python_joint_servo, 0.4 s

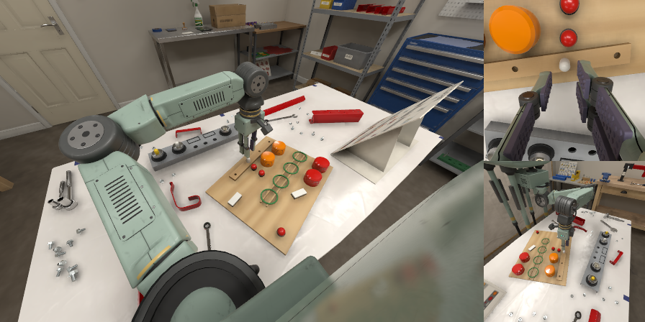R joints -20 103 78 108 73 97 75, 595 -271 93, 0 0 -100, -25 97 0, 28. Torso joints 577. Base. Head -29 48. Camera 225 -38 505, 59 -32 -74, -48 -88 0
arm.servo_j([-0.349, 1.806, 1.364, 1.887, 1.281, 1.685, 1.311])
arm.gripper.move(0.028)
torso.move(0.577)
base.move(0.000, 0.000, 0.000)
head.move(-0.504, 0.834)

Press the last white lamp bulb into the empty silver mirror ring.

arm.servo_j([-0.353, 1.754, 1.430, 1.928, 1.348, 1.634, 1.331])
head.move(-0.502, 0.833)
